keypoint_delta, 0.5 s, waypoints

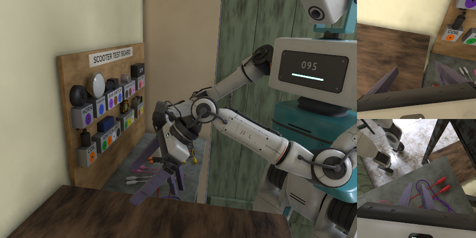R 15 541 808, 22 95 -21, -69 1 -72, 28. L -98 380 598, -65 76 -4, -17 -10 98, 128. Base. Camera 1320, 1 33 95, 100 -3 0

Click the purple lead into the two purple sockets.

R505509495500499500500499500 L500500500 B500500500
